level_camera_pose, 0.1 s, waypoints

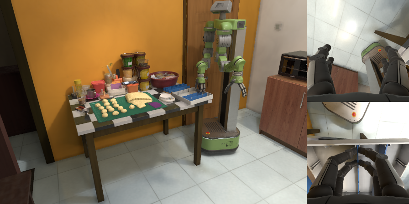R 422 714 1925, -1 100 -1, 53 0 -85, 0, tips 19 -6 146, 18 6 145, -18 6 146, -18 -7 146. L 633 617 1593, 0 100 0, -74 0 67, 126, tips 18 74 147, 18 -74 147, -18 -74 147, -18 74 147. Base. Camera 754, -2 39 92, 100 4 0
R605678731499600499553500415000t500500500i500500500m500500500r500500500 L658654648500600500426500567126t500500500i500500500m500500500r500500500 B500500500

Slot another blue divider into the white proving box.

Rt500499500i500502500m500502500r500499500
